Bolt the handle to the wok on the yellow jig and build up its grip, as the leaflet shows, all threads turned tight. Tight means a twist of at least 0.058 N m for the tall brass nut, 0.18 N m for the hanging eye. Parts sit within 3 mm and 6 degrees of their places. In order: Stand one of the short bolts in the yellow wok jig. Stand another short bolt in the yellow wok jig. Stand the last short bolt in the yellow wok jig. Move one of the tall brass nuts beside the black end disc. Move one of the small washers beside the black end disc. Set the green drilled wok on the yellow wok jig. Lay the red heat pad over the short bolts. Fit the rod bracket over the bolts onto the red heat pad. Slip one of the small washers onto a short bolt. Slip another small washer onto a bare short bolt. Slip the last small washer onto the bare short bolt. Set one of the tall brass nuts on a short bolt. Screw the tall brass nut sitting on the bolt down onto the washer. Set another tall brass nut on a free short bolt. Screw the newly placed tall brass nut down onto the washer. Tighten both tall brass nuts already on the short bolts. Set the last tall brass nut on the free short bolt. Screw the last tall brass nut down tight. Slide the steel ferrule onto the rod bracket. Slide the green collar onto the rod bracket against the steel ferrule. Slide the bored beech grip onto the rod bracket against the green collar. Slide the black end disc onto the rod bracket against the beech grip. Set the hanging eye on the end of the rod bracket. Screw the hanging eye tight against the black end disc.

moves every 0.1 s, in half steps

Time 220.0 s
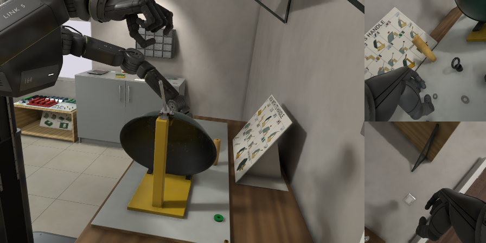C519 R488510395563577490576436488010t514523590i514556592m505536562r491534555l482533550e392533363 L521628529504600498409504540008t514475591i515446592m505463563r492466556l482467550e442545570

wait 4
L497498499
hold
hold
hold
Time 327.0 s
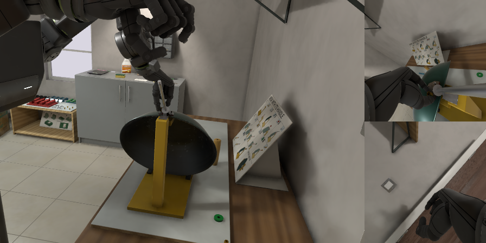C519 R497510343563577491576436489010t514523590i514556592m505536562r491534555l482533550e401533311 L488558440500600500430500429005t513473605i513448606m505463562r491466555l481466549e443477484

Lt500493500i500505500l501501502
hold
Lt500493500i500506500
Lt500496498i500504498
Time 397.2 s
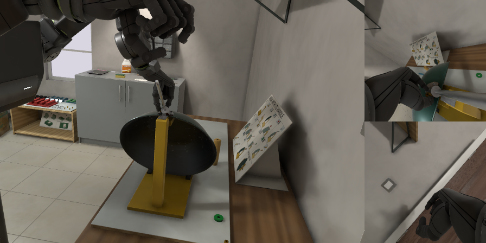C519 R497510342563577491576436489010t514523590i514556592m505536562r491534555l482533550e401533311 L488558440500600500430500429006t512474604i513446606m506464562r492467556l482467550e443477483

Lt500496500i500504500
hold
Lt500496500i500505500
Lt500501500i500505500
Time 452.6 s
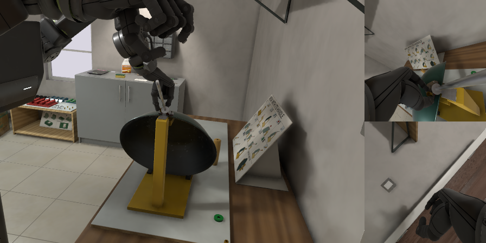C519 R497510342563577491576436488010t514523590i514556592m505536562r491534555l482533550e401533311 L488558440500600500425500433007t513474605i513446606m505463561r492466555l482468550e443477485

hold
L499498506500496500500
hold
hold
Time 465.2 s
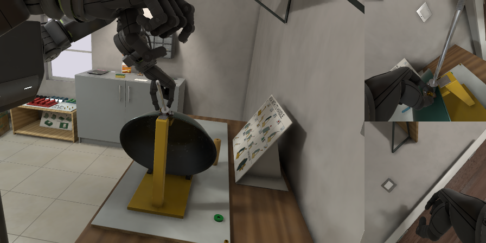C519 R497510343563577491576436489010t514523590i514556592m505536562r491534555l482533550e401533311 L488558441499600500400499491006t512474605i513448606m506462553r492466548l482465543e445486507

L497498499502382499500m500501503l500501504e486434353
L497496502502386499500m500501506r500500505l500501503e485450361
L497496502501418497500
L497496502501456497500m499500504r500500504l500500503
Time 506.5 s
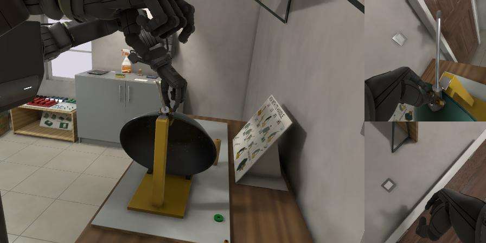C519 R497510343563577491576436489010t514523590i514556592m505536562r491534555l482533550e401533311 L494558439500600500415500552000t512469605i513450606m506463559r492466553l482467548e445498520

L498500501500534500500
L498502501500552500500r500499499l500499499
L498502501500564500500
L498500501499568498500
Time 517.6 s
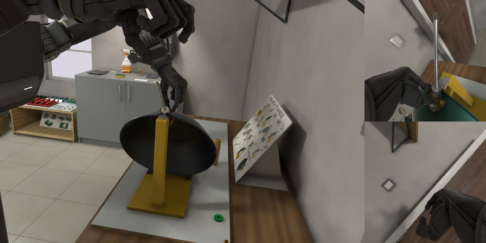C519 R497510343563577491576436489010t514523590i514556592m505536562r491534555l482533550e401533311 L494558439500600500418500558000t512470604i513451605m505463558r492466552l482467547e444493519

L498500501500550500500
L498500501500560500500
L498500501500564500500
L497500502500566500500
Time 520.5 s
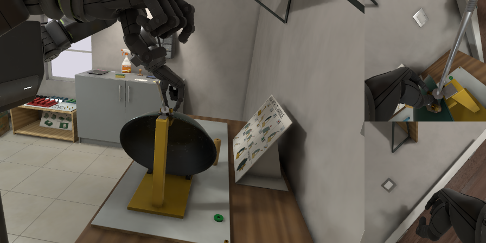C519 R497510343563577491576436489010t514523590i514556592m505536562r491534555l482533550e401533311 L494558439500600500400500508001t512470605i513449606m505463562r492466555l482467550e446489510

Lt500498499i501505499
L497500502t500495498i501507498m500500499r500500499l500500499
Lm500500498r500500497l500500498
Lt501493498m500500497
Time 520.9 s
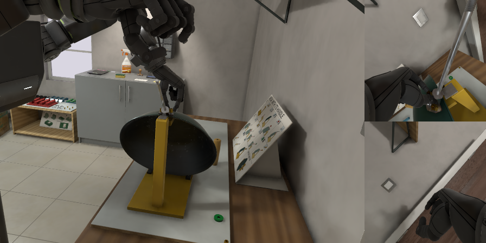C519 R497510343563577491576436489010t514523590i514556592m505536562r491534555l482533550e401533311 L494558439500600500400500508000t512469605i513450606m505463561r492466554l482467549e446489510

L497500502m500500497l501500498
L498502501500516500500r499500498l501499498
L498502501500544500500
L499500503500570500500
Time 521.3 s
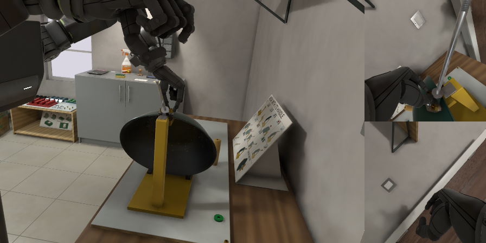C519 R497510343563577491576436489010t514523590i514556592m505536562r491534555l482533550e401533311 L494558439500600500401500517000t513469605i513450606m505463559r491466552l482466547e446490511

L498500504500586500500e489530553
L498500504500592500500
L498500501499592498500
L498500501497592499500
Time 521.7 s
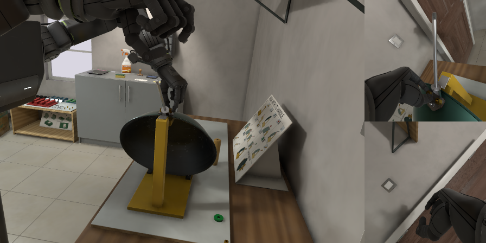C519 R497510343563577491576436489010t514523590i514556592m505536562r491534555l482533550e401533311 L494558439500600501422499563000t513469605i513450606m505463558r491466551l482466547e444495520

L498500501497592499500
L498500501497576499500
L498500501497548499500
hold
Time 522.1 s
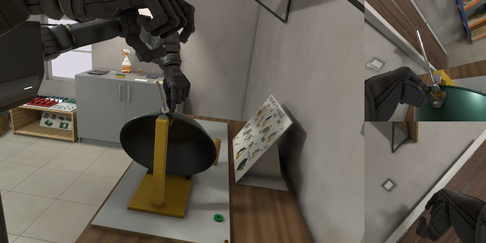C519 R497510343563577491576436489010t514523590i514556592m505536562r491534555l482533550e401533311 L494558439500600500457500590000t513469605i513450606m505463558r491466551l482466547e446504523

hold
hold
hold
Lt500496499i501505499m500500499
L497498502500498500500t500499500i500502500
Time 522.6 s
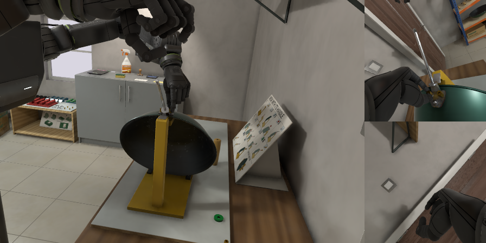C519 R497510343563577491576436489010t514523590i514556592m505536562r491534555l482533550e401533311 L494558439500600499460501592000t513469605i513450606m505463558r491466551l482466547e446505524

L496498501500494500500t500501500i500499500m500500501
L498498501500488500500t500501500i500499500m500500501e498484494
L498498501500456500500t500502500i500498500
L498498501501422502500t500503500i499497500
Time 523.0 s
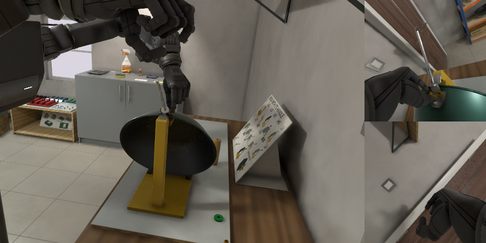C519 R497510343563577491576436489010t514523590i514556592m505536562r491534555l482533550e401533311 L494558439500600500452500588002t513470605i513448606m505463559r491466551l482466547e445502523

L496498501500396500500
L496496501500384500500i500499500m500500501r500500501l500500501
L497496499501380497500r500500502
L498496501501386497500m500500501e510452421
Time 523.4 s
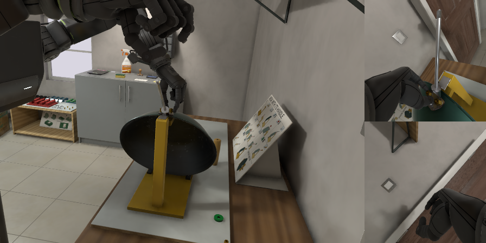C519 R497510343563577491576436489010t514523590i514556592m505536562r491534555l482533550e401533311 L494558440499600500409499542005t513473605i513446606m505463560r491466552l482466547e444491516

L500496500501418497500i500501499l500500501
Lm500500501r500500501
Lm500500502r500500501l500501502
Lr500500502
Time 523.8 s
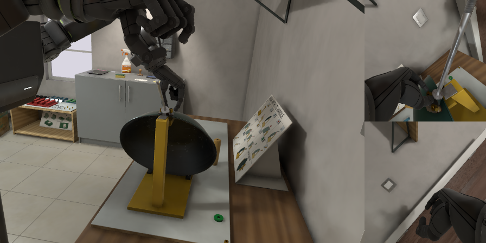C519 R497510342563577491576436489010t514523590i514556592m505536562r491534555l482533550e401533311 L494557439500600500400500508005t513473605i513448605m505463561r491466554l482466548e445487508

hold
Li500501500
Lt500494500i501505500
L497502502
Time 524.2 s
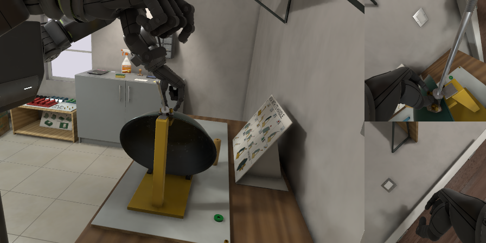C519 R497510343563577491576436489010t514523590i514556592m505536562r491534555l482533550e401533311 L494557439500600500400500508003t513472605i513449605m505463562r491466555l482467550e445487508

Lt500494500i501505500
Lt500497499i500503499
L498502501500516500500t500495498i500506498m500500498r500500498l501500499
L498502501500544500500m500500497l501500498
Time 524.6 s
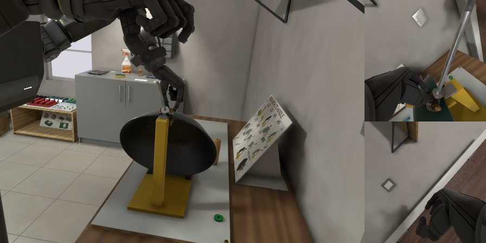C519 R497510343563577491576436489010t514523590i514556592m505536562r491534555l482533550e401533311 L494558439500600500400500510000t513470605i513450606m505463562r491466555l482467550e445487509

L498502501500570500500i501505498r500500498e493526550
L498500504499586498500m500500498r500500498l500500498
L498500504497592499500
L499500503497592499500
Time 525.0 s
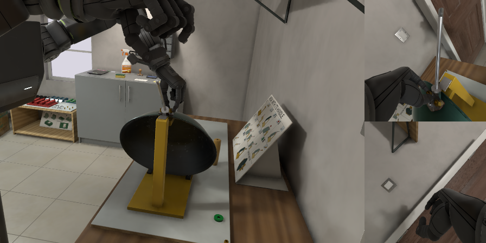C519 R497510343563577491576436489010t514523590i514556592m505536562r491534555l482533550e401533311 L494558439500600501414499552000t513469605i513450605m505463559r491466552l482467547e444492517

L499500503497592499500
L498500501499592498500
L498500501499576498500e514554514
L498498501497548499500
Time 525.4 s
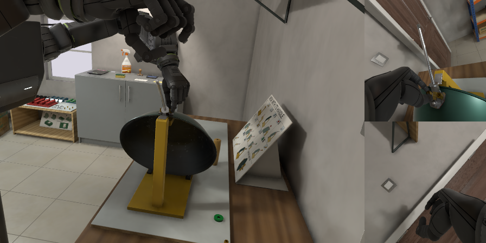C519 R497510343563577491576436489010t514523590i514556592m505536562r491534555l482533550e401533311 L494558439500600501447499585000t513469605i513450605m505463559r491466552l482467547e445501523

hold
hold
L496500501500502500500
hold
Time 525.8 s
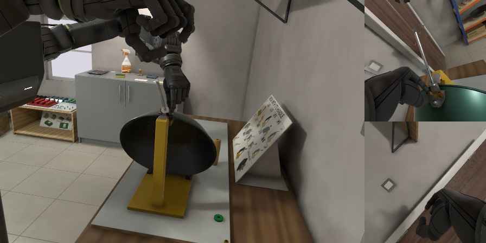C519 R497510343563577491576436489010t514523590i514556592m505536562r491534555l482533550e401533311 L494558439500600500460500592000t512469605i513450605m505463559r491466552l482467547e446503523

Lt500497499i500504499m500500499r500499499l500499499
L498498501500498500500t500499500i500501500r500500499l500500499
Lt500501500i500499500m500500501r500500501l500501500
L498498501500496500500t500501500i500499500m500500501r500500501l500501501
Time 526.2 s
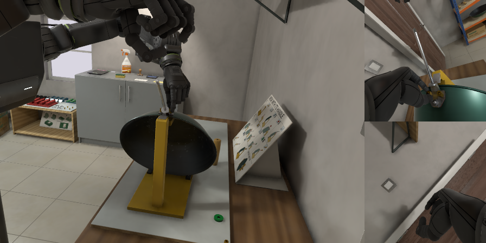C519 R497510343563577491576436489010t514523590i514556592m505536562r491534555l482533550e401533311 L494558439500600500459500591001t512470605i513449606m506463558r492466551l482467546e446503523

L498498501500488500500t500502500i500498500
L498498501500456500500
L497498502501422502500
L496496501500396500500t500502500i500501500m500500501r500500501l501500501e491438468
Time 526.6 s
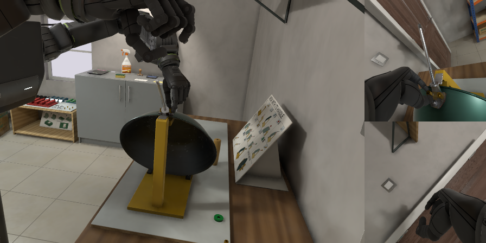C519 R497510343563577491576436489010t514523590i514556592m505536562r491534555l482533550e401533311 L494558439500600500447500585004t512472605i513448605m506463559r492466552l482468547e444498522

L496496501500384500500i500501500m500500502r500500502
L497498499499380498500
L500498500501386497500l500500501
L499498503499418496500
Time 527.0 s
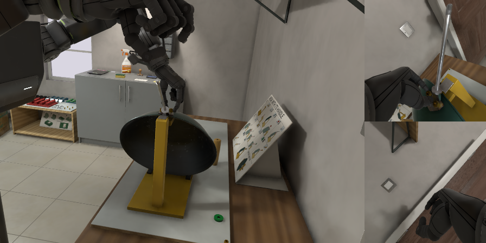C519 R497510343563577491576436489010t514523590i514556592m505536562r491534555l482533550e401533311 L494558439499600500404499527005t512473605i513448606m506463561r492466554l482468548e445490513

L498498501501456497500
L497498502
Lm500500501r500501501l500500501
hold
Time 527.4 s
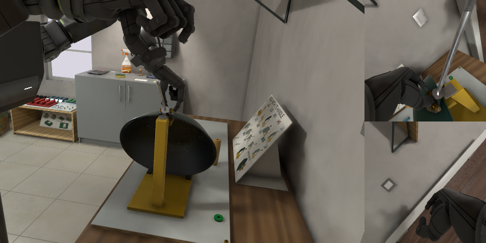C519 R497510343563577491576436489010t514523590i514556592m505536562r491534555l482533550e401533311 L494558439500600500400500508005t512473605i513448606m506463561r492466554l482468549e446488509

Lr500500501
Lt500494500i500506500
L498500501
Lt501494500i501506500
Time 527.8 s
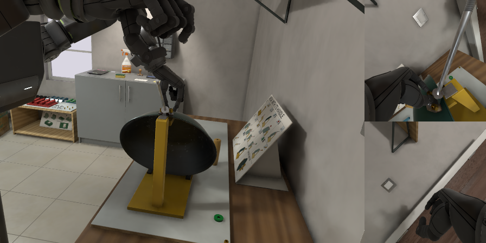C519 R497510343563577491576436489010t514523590i514556592m505536562r491534555l482533550e401533311 L494558439500600500400500508002t512471605i513450606m506463562r492466555l482468550e446488509

Lt501496498i501505498
Lt501494497i501507497m500501499r500500498l501499499
Lm500500497l501499498
Lt500494498i501506498r500500497
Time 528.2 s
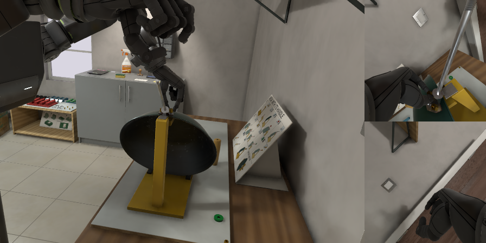C519 R497510343563577491576436489010t514523590i514556592m505536562r491534555l482533550e401533311 L494558439500600500400500508000t513470604i513451606m506463561r492466554l482467549e446489509

L497500502m500500497l500500498
L497500502500516500500
L497500502500544500500e494512531
L498500501500570500500
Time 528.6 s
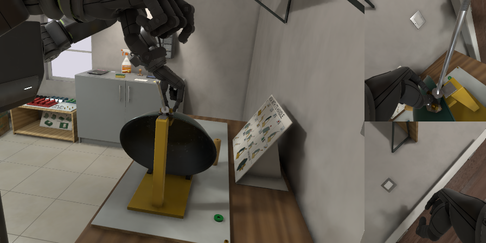C519 R497510343563577491576436489010t514523590i514556592m505536562r491534555l482533550e401533311 L494558439500600501401500513000t512470604i513451606m506463558r492466552l482467547e445489511

L497500502500586500500r500499499
L499500503497590499500e493536550
L498500501497592499500
L498500501497592499500
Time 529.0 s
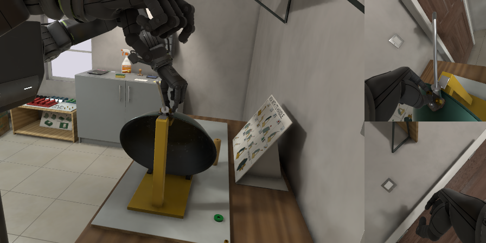C519 R497510343563577491576436489010t514523590i514556592m505536562r491534555l482533550e401533311 L494558439500600501418499557000t512470604i513451606m506463558r492465551l482467547e444494520

L498498501499592498500
L498498501499576498500
L497498502497548499500
hold
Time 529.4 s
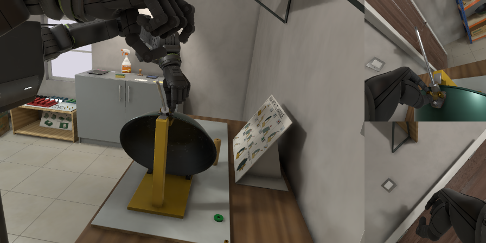C519 R497510343563577491576436489010t514523590i514556592m505536562r491534555l482533550e401533311 L494558439500600500455500589000t512470604i513451606m506463558r492465551l482467547e446503523

hold
L496500501500502500500
Lt501496499l500499499
hold
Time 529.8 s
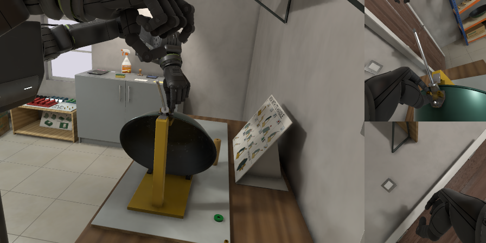C519 R497510343563577491576436489010t514523590i514556592m505536562r491534555l482533550e401533311 L494558439500600500460500592000t512470604i513451606m506463558r492465551l482467547e446504523

Li501505499
L498498501500498500500t500499500i500502500l500501500
L498498501500496500500t500501500i500499500
L498498501500494500500t500501500i500499500l500501501
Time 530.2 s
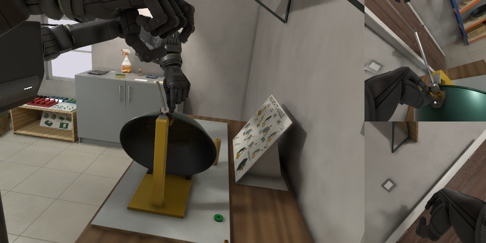C519 R497510343563577491576436489010t514523590i514556592m505536562r491534555l482533550e401533311 L494558439500600500459500591001t512471605i513450606m506463558r492465551l482467546e446504523

L497498502500488500500t500502500i500498500
L497498502502456499500t500502500i500498500e491458489
L497498502502422499500
L496498501500396500500e491434465
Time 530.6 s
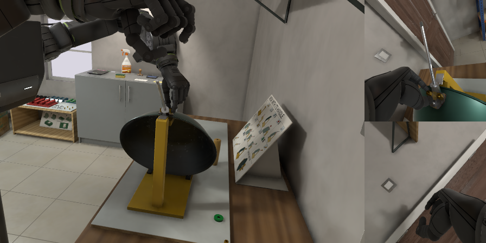C519 R497510343563577491576436489010t514523590i514556592m505536562r491534555l482533550e401533311 L494558440500600501435499576005t512473604i513448606m506463558r492465551l482467547e445499522

L496496501500386500500
L497496499499382498500
L500496500499386498500i499500499
L501498502499418496500
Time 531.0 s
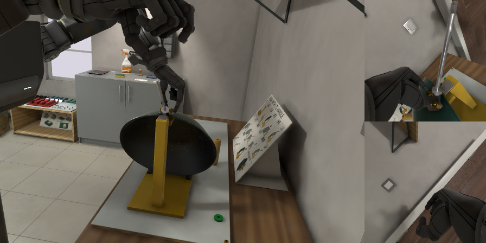C519 R497510343563577491576436489010t514523590i514556592m505536562r491534555l482533550e401533311 L494558439499600500402499520005t512473604i513447606m506463558r492465551l482467547e445490514

L499498503501454497500
Lm500500502r500500501l501500501
Lt501500500m500501503r500501502
Li500501500r500501503l500500501
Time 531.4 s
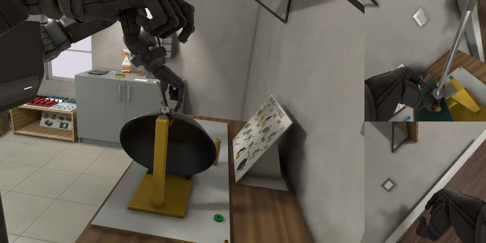C519 R497510343563577491576436489010t514523590i514556592m505536562r491534555l482533550e401533311 L494558440500600500400500507005t512473604i513447605m506464560r492466553l482467548e446489509

Li500501500m500500502l500500501
Lt500495500i500505500m500499502r500500502l500500502
L497500499t500495500
Lt500495500i501505500r500500501
Lt500498499
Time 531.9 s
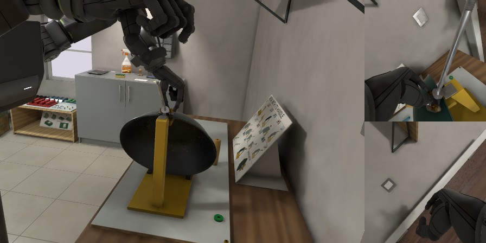C519 R497510343563577491576436489010t514523590i514556592m505536562r491534555l482533550e401533311 L494558439500600501400500507001t512470605i513450606m506463562r492466555l482467550e446489509

Lt501496498i501506498m500500498r500500499l500500499
Lm500500497r500500498l500500498
hold
L497500502i501504498m500500497r500500498l501499498
L497500502500516500500
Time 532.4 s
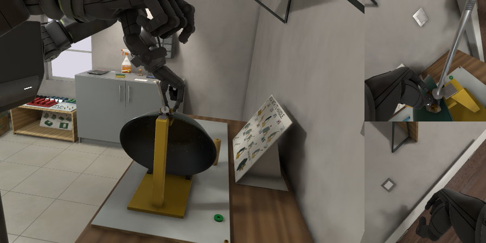C519 R497510343563577491576436489010t514523590i514556592m505536562r491534555l482533550e401533311 L494558439500600501400500507001t513470604i513451605m506463559r492466553l482467548e446489509

L498500501500546500500
L498500501498572501500t500496499r500499498l500500499
L498500501498586501500e489530555
L497498502497590499500
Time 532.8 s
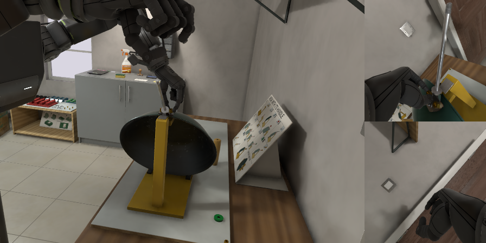C519 R497510343563577491576436489010t514523590i514556592m505536562r491534555l482533550e401533311 L494558439499600501408499540000t513470604i513450605m506463558r492465551l482466546e445493516

L497498502499592498500
L498498501499592498500
L498500501499592498500
L498498501499578498500
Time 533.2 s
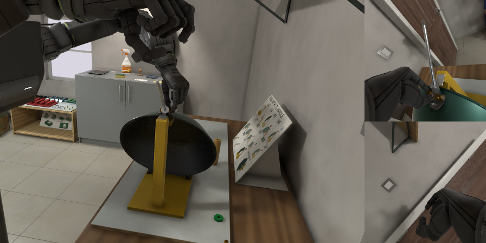C519 R497510343563577491576436489010t514523590i514556592m505536562r491534555l482533550e401533311 L494558439499600501441499581000t512470604i513450605m506463558r492465551l482466546e445500522

hold
L497498499499522498500
hold
hold
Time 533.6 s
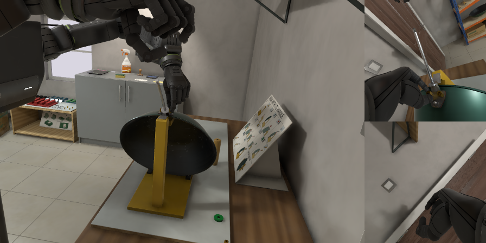C519 R497510343563577491576436489010t514523590i514556592m505536562r491534555l482533550e401533311 L494558439500600500460500591000t512470604i514450605m506463558r492465551l482466546e446505523

hold
L497498502t501497499i500504499
L497498502500498500500t500499500i500501500
L497496502500494500500t500501500i500499500
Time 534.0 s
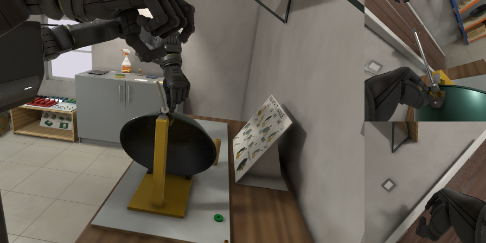C519 R497510343563577491576436489010t514523590i514556592m505536562r491534555l482533550e401533311 L494558439500600500459500591001t512470604i513450605m506463558r492465551l482466546e446505523

L497496502500486500500i500499500e497482495
L498496501500456500500t500501500
L498498501500422500500
L496498501500396500500
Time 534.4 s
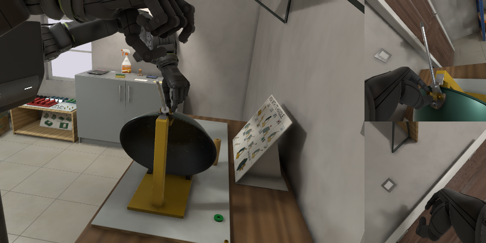C519 R497510343563577491576436489010t514523590i514556592m505536562r491534555l482533550e401533311 L494558439500600501435499576003t512471604i513449605m506463558r492465551l482466546e445499522

L496498501500386500500
L497496499499382498500e505442432
L500498500499386498500
L499496503501418497500
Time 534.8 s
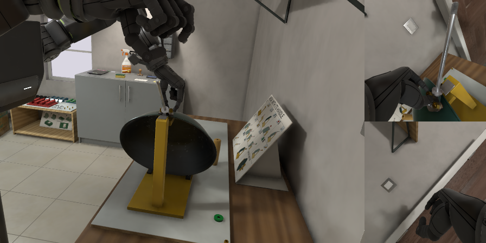C519 R497510343563577491576436489010t514523590i514556592m505536562r491534555l482533550e401533311 L494558439499600500404499527003t512471604i513448605m506463558r492465551l482466546e444489513

L499498503501456497500
hold
Li500501500
hold
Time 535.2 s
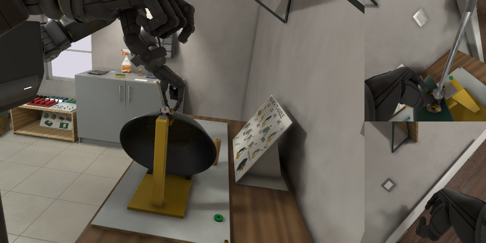C519 R497510343563577491576436489010t514523590i514556592m505536562r491534555l482533550e401533311 L494558439500600500400500508003t512471604i513449605m506463558r492465551l482466546e445487509

hold
Lt500496500i500505500m499500505r500501505l500501504
L497500502
L497500502t500499500i500501500
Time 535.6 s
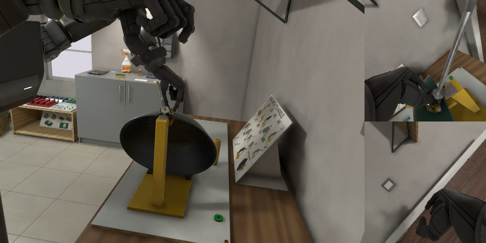C519 R497510343563577491576436489010t514523590i514556592m505536562r491534555l482533550e401533311 L494558439500600500400500508001t512470605i513450606m505463562r492466555l482467550e445487509

Lt501496499i501505498m501500500r499500500l500499500
Lm500500497r500500498l500499498
L497502502t501494498i501507498
L498502501500516500500m500500497r500500498l500500498
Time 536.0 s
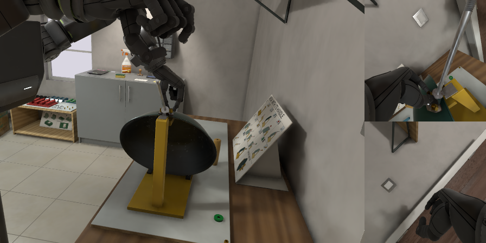C519 R497510343563577491576436489010t514523590i514556592m505536562r491534555l482533550e401533311 L494558439500600500400500508000t513470604i513451606m505463560r492466554l482467548e445487509

L498502501500544500500m500500498r500500498e496512529
L498500501500570500500m500500498l501500498
L498500504500586500500
L498500504500592500500
